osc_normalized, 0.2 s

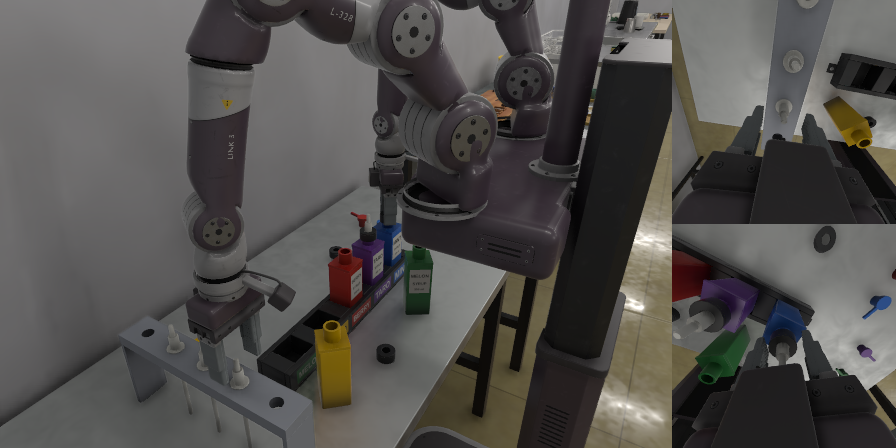R 305 -110 170, 0 1 -100, 60 -80 -1, 50. L 243 461 202, 0 0 -100, 0 -100 0, 56. Base. Camera -178 809 688, 50 -73 -46, -83 -55 -3

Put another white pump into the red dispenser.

[0.001, 0.006, 0.003, 0.002, -0.010, 0.663, -0.06, -0.002, 0.001, -0.109, 0.000, 0.000, 0.000, -0.20, 0.000, 0.000, 0.000]
